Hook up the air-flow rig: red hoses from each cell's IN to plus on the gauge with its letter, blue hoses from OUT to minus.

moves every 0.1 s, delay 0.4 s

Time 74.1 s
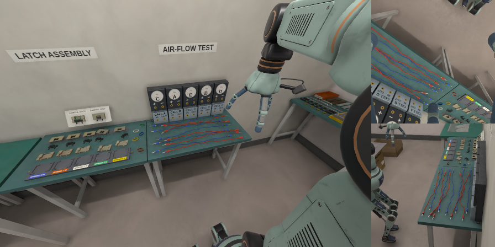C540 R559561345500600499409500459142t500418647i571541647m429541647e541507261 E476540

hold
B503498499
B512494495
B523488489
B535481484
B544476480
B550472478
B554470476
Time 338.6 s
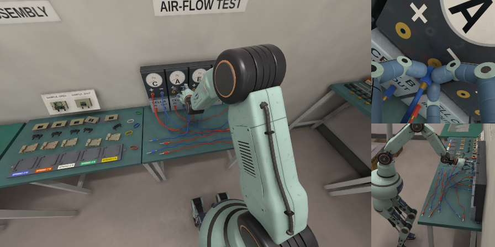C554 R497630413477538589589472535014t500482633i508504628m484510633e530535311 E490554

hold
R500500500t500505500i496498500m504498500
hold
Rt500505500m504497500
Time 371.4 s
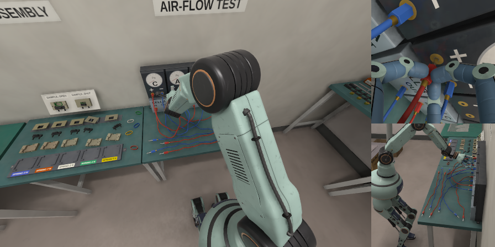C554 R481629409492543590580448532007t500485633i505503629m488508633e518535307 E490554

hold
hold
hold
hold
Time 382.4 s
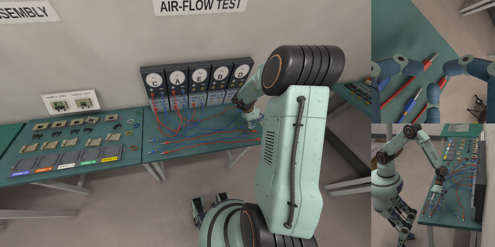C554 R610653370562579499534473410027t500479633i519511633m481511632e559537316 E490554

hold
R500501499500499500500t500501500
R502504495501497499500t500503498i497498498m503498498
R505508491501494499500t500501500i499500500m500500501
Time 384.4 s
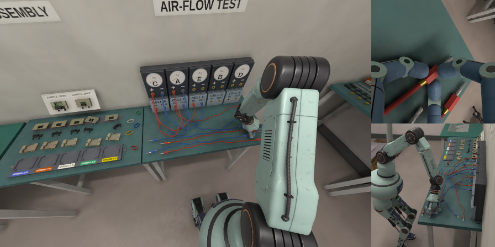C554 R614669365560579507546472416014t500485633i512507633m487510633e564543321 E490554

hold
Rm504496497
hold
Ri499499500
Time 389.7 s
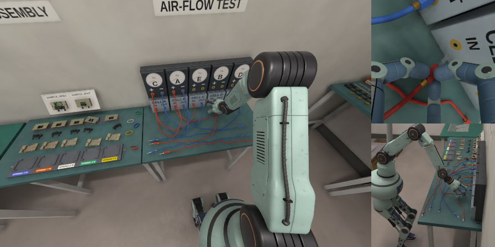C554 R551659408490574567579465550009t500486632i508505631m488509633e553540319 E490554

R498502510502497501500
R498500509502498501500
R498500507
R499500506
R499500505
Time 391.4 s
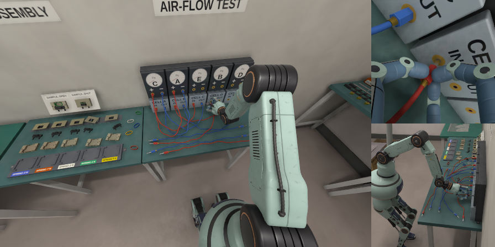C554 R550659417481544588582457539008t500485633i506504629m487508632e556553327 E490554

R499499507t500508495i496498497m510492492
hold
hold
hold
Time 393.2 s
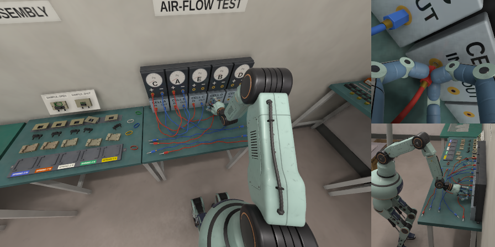C554 R549659419481541589582456537007t500486633i505503628m487508632e556554328 E490554

R502503492503501499500m496502500
R502502489502502500500i504502501m499500500
R502501488502502500500i506503503
R501500492t500501500i506503503
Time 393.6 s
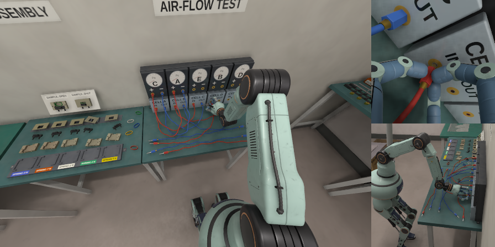C554 R549659419482538591582455535012t500483632i507504628m485510632e556556329 E490554

Ri505503503
hold
Rt500506500i497499502m503498501
Ri497498501
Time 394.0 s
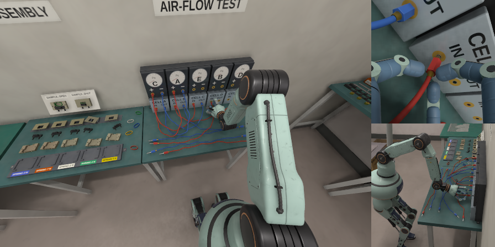C554 R550660414484535592583453532020t500480632i512507630m483510632e555556329 E490554

Rm504497500
Rt500504500i496497500m504497500
Rt500504500i496498500m505497500
Rt500504500i496498500
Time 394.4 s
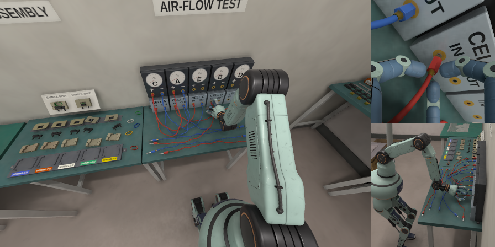C554 R550660414484534593583453532018t500483633i514508632m484509633e555556329 E490554

Rt500504500i495498500m505497500
Rt500505500i495497500m505497500
Rt500501500m505497499
Rm501499499
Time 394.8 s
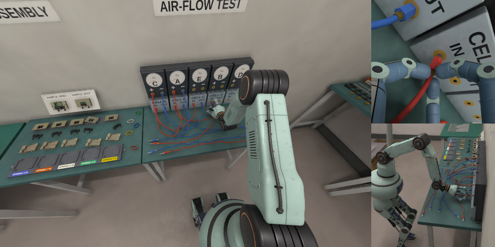C554 R550660414484535593583453532008t500488633i510506633m489506633e555556329 E490554

Rt500505496i494497495m507496494
hold
Rt500506497
R500501501i495497496m507496496
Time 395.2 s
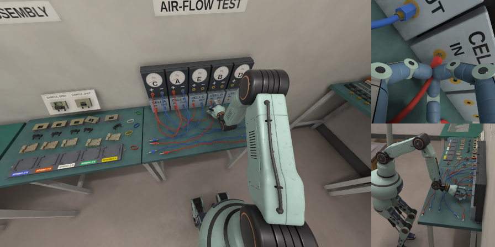C554 R550660414484535593583453532004t500490634i507504634m490506635e555556329 E490554

R500501502
R500501504
R499501507
R498500510
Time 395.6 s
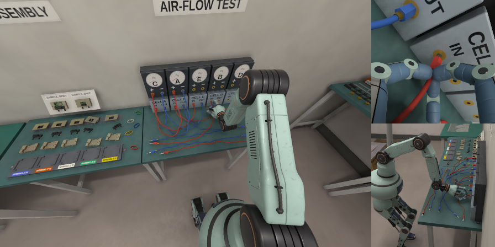C554 R550660414484534593583453531003t500490633i506504632m490506633e555556329 E490554

R498500513
R498500516t500506497i495496497m508495495
R497500518
R497501521t500508497i493495497m510495495
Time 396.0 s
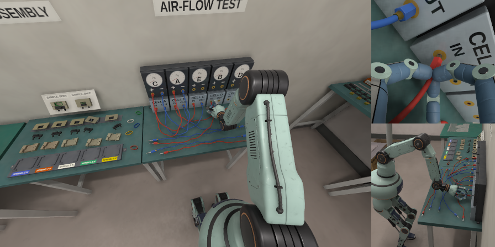C554 R550660415484535592583453532003t500490633i506504631m490506633e555557330 E490554

R497501517t500508496i492495495m511495494
R498501516
Rt500510496i491494495m512494494
Rt500510496i490494495m513494493
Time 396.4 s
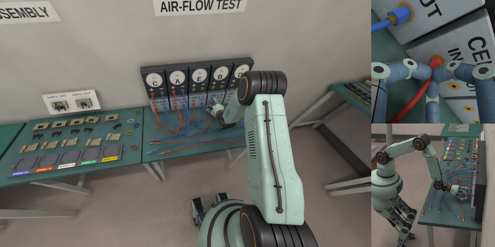C554 R550660418484535592583453532003t500489632i506504631m490505632e555557330 E490554

hold
R498501515t500511495i489493494m514493492
R498501512t500512494i488493493m515493491
R499501508i488493492
R500501505t500513493i487492491m516492489
R500501502t500511494i489493493m514493491
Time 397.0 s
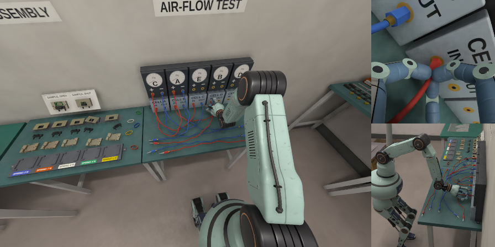C554 R549660419484535592583453532004t500489632i506504630m490505632e555558331 E490554

R501501498t500510495i491494494m512494493
R501501496t500508496i492495495m511495494
R501501496i493495495m510495494
R501502497t500507496i494496496m509495494
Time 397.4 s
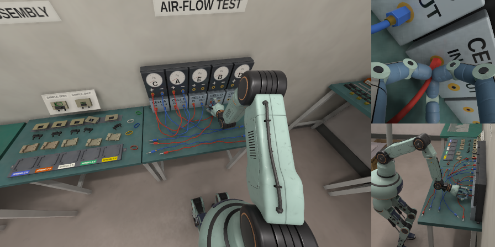C554 R550660418484535592583453532003t500489633i506504631m490505632e555557330 E490554

Rt500502496i499499497m505498495
Rt500494499i507504500m497502498
Rt500489500i513507501m492505499
R501500497t500489499i514508502m491505499
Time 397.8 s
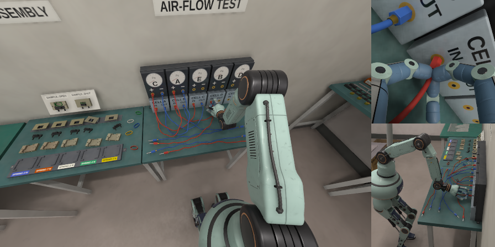C554 R550660416484534593583453531002t500490634i505503632m490505634e555557329 E490554

Ri509505501
R500500500t500497499
hold
hold
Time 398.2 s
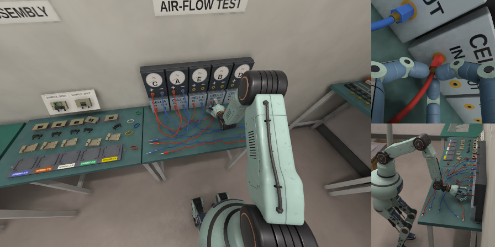C554 R550660416484535593583453532015t500483633i512507632m487508632e555557329 E490554

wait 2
R500498498
R501495496
R501488495
R501482494501501499500
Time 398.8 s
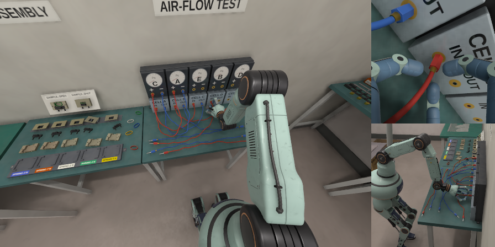C554 R550660416484535593583453532027t500478633i519511632m481511632e555557329 E490554

R501474489501504499500
R502470485500508498500
R507476481497512497500
R512487478495515496500
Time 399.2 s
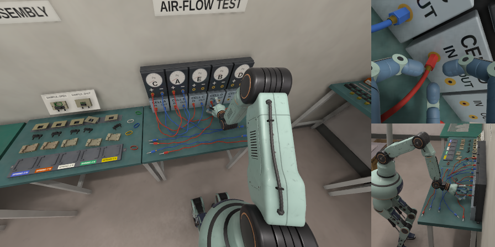C554 R550657414484534593583453531027t500478633i519511632m481511632e555554328 E490554

R515494479495517496500
R517497481495518497500
R516498483495517498500
R516499483495517498500
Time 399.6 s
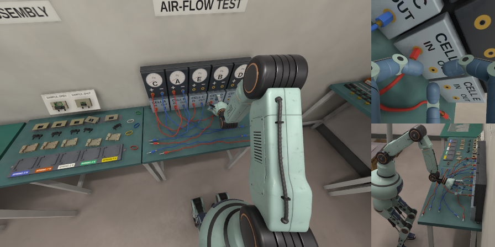C554 R553646407498537593584451521027t500478633i519511632m481511632e552543321 E490554

R515499484495518498500
R515500485494518499500
R515499486494518501500
R515499487495517502500
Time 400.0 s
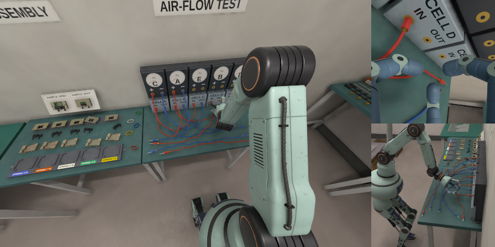C554 R560645398522543588586449504027t500478633i519511632m481511632e547536316 E490554

R515500488496517502500
R515500489496517503500
R515500489496518505500
R516500489497518506500
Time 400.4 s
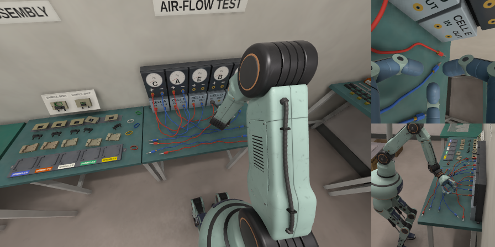C554 R567645392543550576585449486027t500478633i519511632m481511632e543533313 E490554

R516501490497517506500
R516501491497516506500
R517501492498516507500
R517501492499516508500
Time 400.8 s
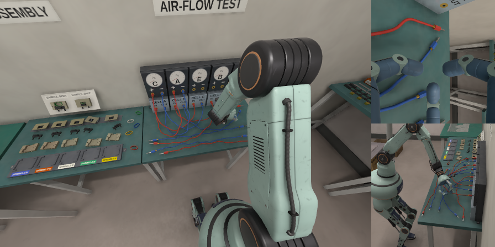C554 R574645386557557560582453467027t500478633i519511632m481511632e543532311 E490554

R517503491499516508500
R518505492499516508500
R517510493498516509500
R515514495498515509500
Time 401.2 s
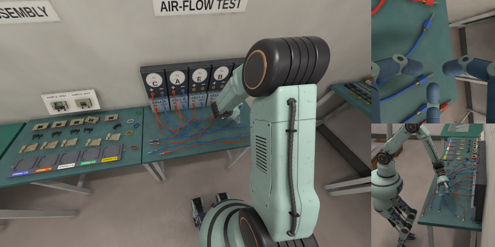C554 R581645382563564544577460450027t500478633i519511632m481511632e544531310 E490554

R511518498499512508500
R508520499499510507500
R506519500498506504500
R504517501498502501500
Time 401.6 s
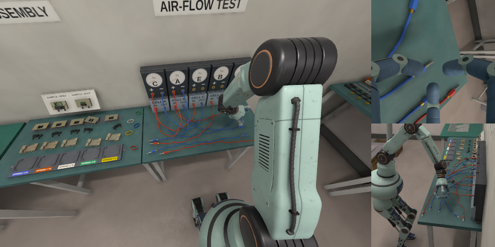C554 R589649379562573528567468433027t500478633i519511632m481511632e548531311 E490554

R501511501499501500500
R500504500
hold
hold
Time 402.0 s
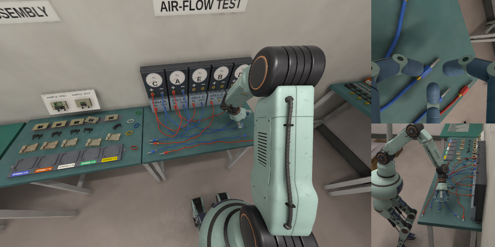C554 R592657378559579519561471426027t500478633i519511632m481511632e551536316 E490554

R502504496t500501500
R505508491500501500500t500503499i497498499m503498499
R506512490500502501500t500501500i500500501m501500500
R506514491501502501500t500502499i497498499m503498499
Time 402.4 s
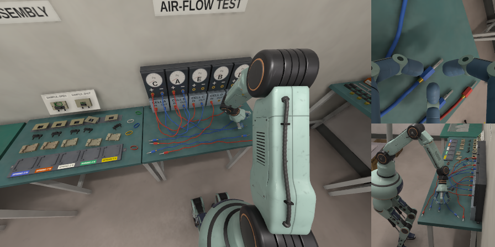C554 R592659378559579518561471426027t500478633i519511632m481511632e552538318 E490554

R504514494500502500500t500499500i500500501m500500501
R502514497t500501500i497498499m502498499
R500512499499500500500t500503499i496498498m504498498
R500510500t500501500i500500501m500500501
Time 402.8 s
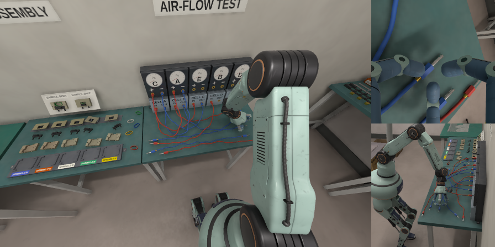C554 R594663375559579517560472425024t500480632i518510632m483510632e553539319 E490554

R500506500t500500501i501501501m499501501
hold
R500503499499500500500t500503502i496498500m503498501
Rt500504501
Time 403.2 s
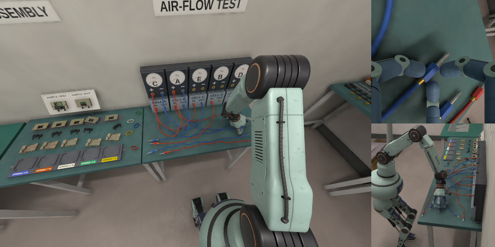C554 R595669374559579515559471424019t500481632i515509631m485508631e553543321 E490554

Rt500504501
R501503499t500502500i496497500m504497500
Rt500499500i496497500m499499500
Ri496497500
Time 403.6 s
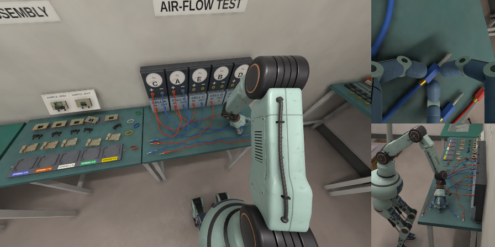C554 R595669374558580516559472424018t500483632i515509633m486509632e553544322 E490554

Rt500501499i499500499m501498498
Rt500504498i497499498m505497497
Rt500505498i496498497m506496497
hold
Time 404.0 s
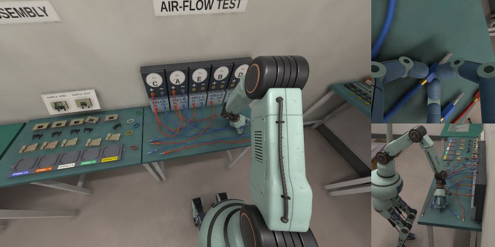C554 R595669374558580516559472424012t500484633i511506633m488508633e553544322 E490554

hold
Ri498499500
hold
hold
R501502499
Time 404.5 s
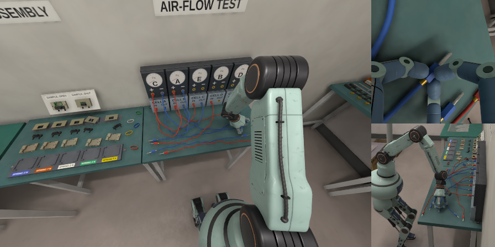C554 R595669374558580515559472424010t500485632i509505631m489508633e553544322 E490554

R501498499
R501494500
R501489500t500503498i500500501m504495496
R500489500i501501501m503495497
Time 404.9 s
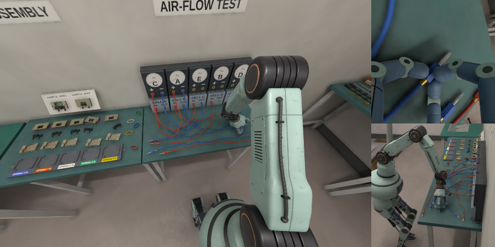C554 R595669374559580515559471424010t500485632i509505631m489508633e553544322 E490554

hold
hold
Rm503495496
hold
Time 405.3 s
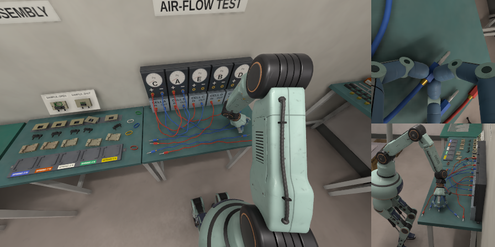C554 R595666374559580515559471424009t500485633i508505631m489508633e553542320 E490554

hold
hold
hold
R500498500
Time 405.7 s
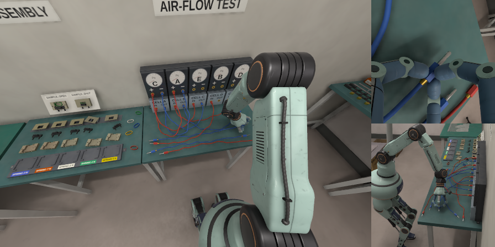C554 R595665374559579515559471424010t500485633i509506632m488508633e553541320 E490554

R500491500501499500500t500505497i498498499m506494495
R500484500502498499500t500506496i497498498m507493494
R498481501503494498500
R495481503504489497500
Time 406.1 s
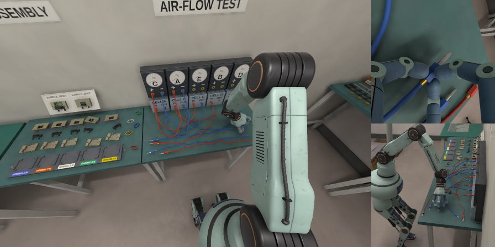C554 R595665374559579515559471424011t500485633i509506632m488508633e553541320 E490554

R493485506503486496500i499499500
R490489508503484496500
R488493510503483496500
R487495510503483497500i500500501m508492493
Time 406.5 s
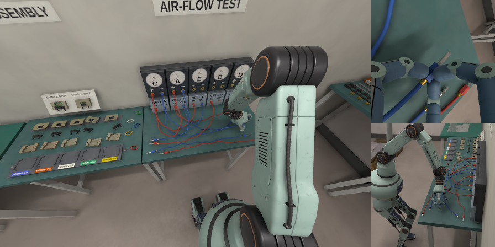C554 R594658374559578522563472428009t500485633i508504630m488508633e553536316 E490554

R487496510503483498500
R488497510502482499500
R488498510502482500500
R488498511502482501500
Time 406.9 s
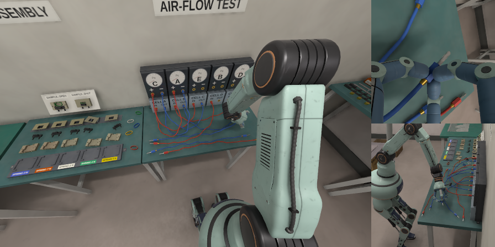C554 R589654378556573539577471443009t500485632i508504630m488508633e551532312 E490554

R488499511502482501500
R488500511501482501500
R488501511500482501500i500500501
R488502511500482502500m508491492
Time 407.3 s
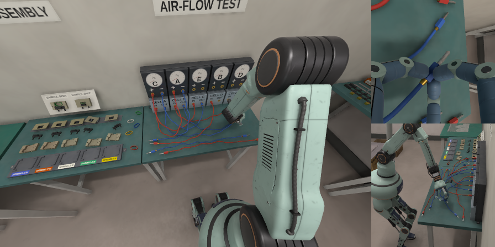C554 R584653382545571554589471464009t500485633i508504631m488508633e551531311 E490554

R488503511500482502500t500507495
R487503512499482501500
R488503513499482501500t500508495i499500501m509490491
R488504514499482500500t500507496i500500501m508491492
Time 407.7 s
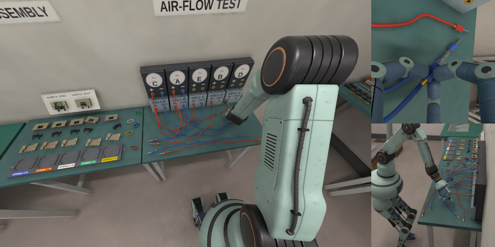C554 R578653387529571565595472488009t500485633i508504631m488508633e554530310 E490554

R489505515498482499500t500507495
R490505517498482498500
R491505519498483497500
R492506520498483497500
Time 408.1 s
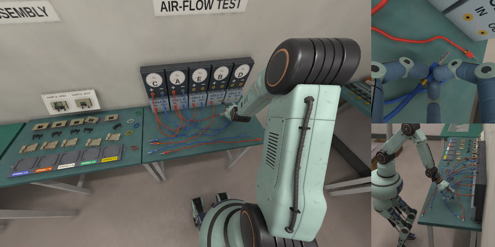C554 R573654393510572569595473513009t500485632i508504631m488508633e557531311 E490554

R494506521499485496500
R496506521500488496500
R496505520501492497500
R497504517502496499500
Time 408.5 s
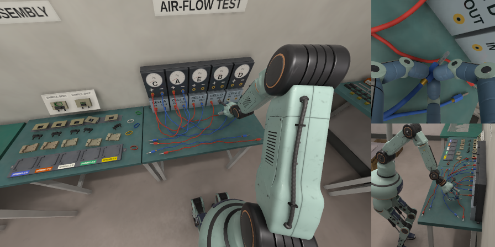C554 R569656401496574567588470537009t500485633i508504631m488508633e560535315 E490554

R498502509
R499500503
R500500500
hold
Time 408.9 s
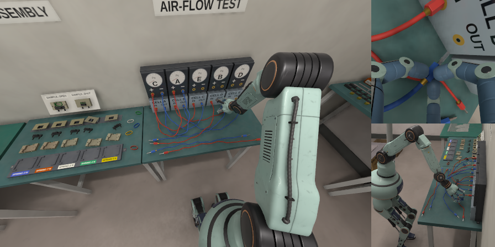C554 R567659409490574566579466550009t500485633i508504631m488508633e561541319 E490554

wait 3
R499500504499501500500
R497500508499502500500
R497500509499503499500
R498500509499503499500
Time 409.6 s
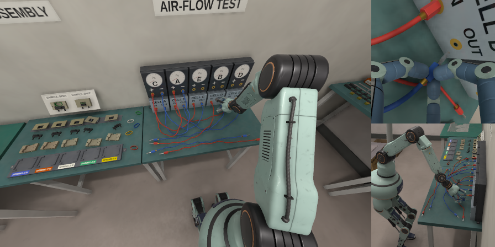C554 R567659411490573567579465550009t500485633i508504631m488508633e561542320 E490554

R498500508
R499500506
R499500505
R499499505
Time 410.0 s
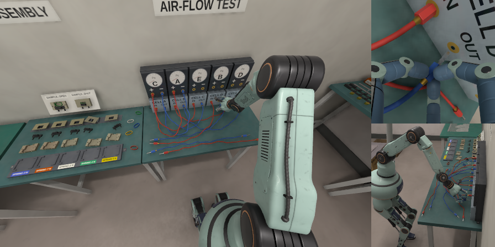C554 R566659413492574566581466548009t500485633i508504632m488508633e560543321 E490554

R499500504504498503500
R500501502509497507500
R501500501512497507500
R500499502513497506500t500506496m507492493
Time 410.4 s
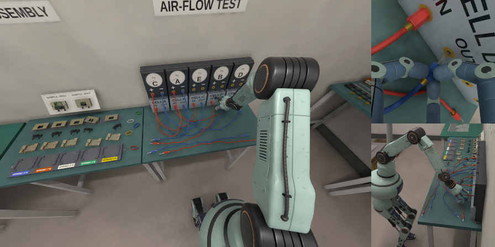C554 R566659416493575566581466547009t500485633i508504632m488508633e560545322 E490554

R500500502514498504500t500504497i497498496m506494495
R500500502515498503500t500503498i498499497m505495496
R500500502515499501500t500505497m507495495
R499500503514500500500i498499499m508494494
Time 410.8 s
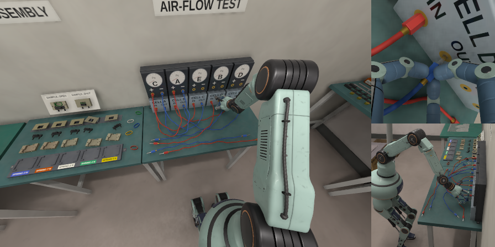C554 R565659418485566573582467546009t500485633i508505632m488508633e562547323 E490554

R499500504510501500500t500507496i498499499m509494494
R499500504i497498498m509493493
R499499505t500508495i497498498m510492492
R499499507t500509495m511491492
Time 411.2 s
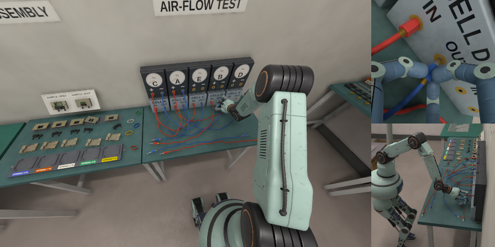C554 R565659419481549585582461541009t500484633i506503629m487507633e565552326 E490554

R498500508
R498500507
hold
hold
